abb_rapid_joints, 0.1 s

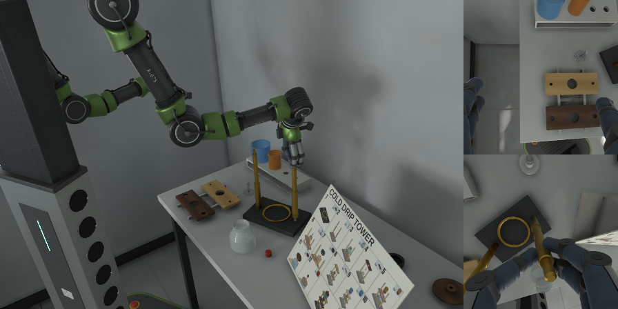R joints 49 13 84 33 -101 85, 417 -541 985, -6 -10 -99, -62 -78 12, 2, tips 0 -10 144, 12 11 147, -12 7 146. L joints -20 10 85 49 -87 67, 524 -57 998, 28 -29 -91, -59 -80 7, 126, tips 0 75 145, 12 -74 147, -12 -74 147. Torso joints 825. Base. Camera -689 -975 1690, 75 45 -48, 47 -88 -10
T_ROB_R: MoveAbsJ [49.0,12.9,84.5,33.5,-101.2,84.7], vmax, fine, tool0;
T_ROB_R: g_MoveTo 2.1;
T_ROB_R: Set_thumb [0.0,-10.2,144.1];
T_ROB_R: Set_index [11.5,10.6,146.7];
T_ROB_R: Set_middle [-11.5,7.4,145.5];
T_ROB_L: MoveAbsJ [-20.3,10.2,85.1,48.5,-87.5,67.1], vmax, fine, tool0;
T_ROB_L: g_MoveTo 126.1;
T_ROB_L: Set_thumb [0.0,75.2,145.4];
T_ROB_L: Set_index [11.5,-74.1,146.5];
T_ROB_L: Set_middle [-11.5,-74.1,146.5];
Set_torso [825.0];
Set_base [0.0,0.0,0.0];

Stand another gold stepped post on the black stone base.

T_ROB_R: MoveAbsJ [49.1,13.0,83.8,33.4,-100.8,84.3], vmax, fine, tool0;
T_ROB_R: g_MoveTo 0.0;
T_ROB_R: Set_thumb [0.0,11.9,132.1];
T_ROB_R: Set_index [11.5,-12.3,134.7];
T_ROB_R: Set_middle [-11.5,-8.6,137.6];
Set_base [-0.1,0.1,0.0];
